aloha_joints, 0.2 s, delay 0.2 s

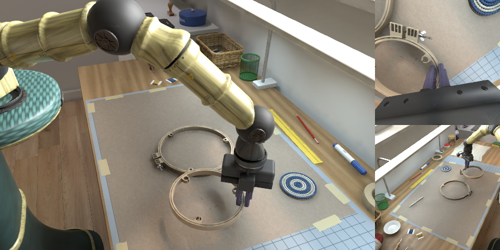R joints 42 67 15 69 -17 47 -82, 570 -346 811, 0 2 -100, 85 -53 -1, 8. Torso joints 693. Camera 270 -787 1394, 28 77 -58, 94 -34 0
[0.733, 1.168, 0.260, 1.197, -0.305, 0.820, -1.430, 0.08, 0.693]

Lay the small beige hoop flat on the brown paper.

[0.731, 1.248, 0.249, 1.150, -0.328, 0.779, -1.456, 0.00, 0.693]
